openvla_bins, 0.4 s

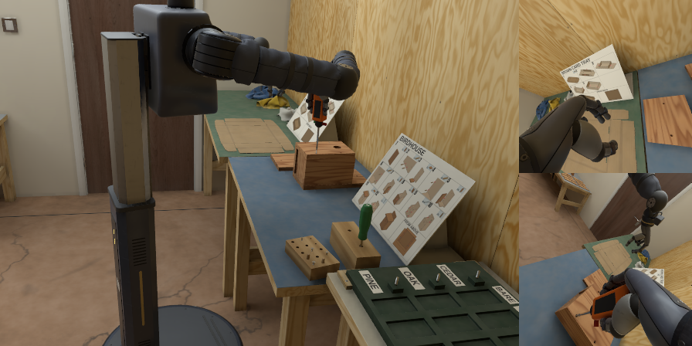R 206 -222 1612, 0 89 45, -55 -37 75, 34, tips 1 19 122, 22 65 124, 5 71 124, -13 76 121, -28 68 109. L 69 -343 1938, -11 93 36, -73 17 -66, 40, tips 15 -19 124, 24 -74 125, 7 -75 126, -10 -40 66, -22 -39 59. Base. Camera 723, 6 -92 -39

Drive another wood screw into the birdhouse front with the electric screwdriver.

128 129 128 128 128 128 52 128 128 128 128 128 128 128 128 128 128 128 128 128 128 128 128 128 128 128 128 128 105 128 128 128 128 128 128 128 128 128 128 128 128 128 128 128 128 128 128
